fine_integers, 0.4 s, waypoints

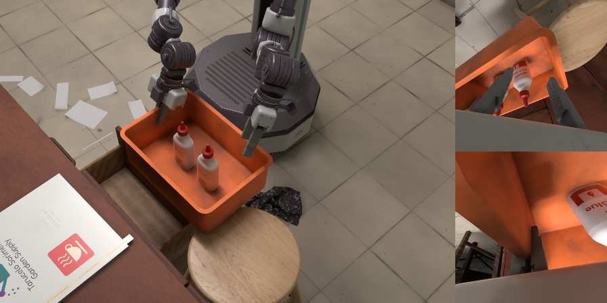R 576 155 517, 41 1 -91, -1 100 0, 4. L 494 432 614, 41 0 -91, 64 71 28, 66. Camera 1093 950 1636, -43 -42 -80, -73 68 4
57629,15529,51680,-92,27242,63,351,49425,43177,61420,10380,25412,2152,6557

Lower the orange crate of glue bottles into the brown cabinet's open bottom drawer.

57602,15512,51856,-80,27195,21,7,54672,48029,60594,3588,27269,741,6256
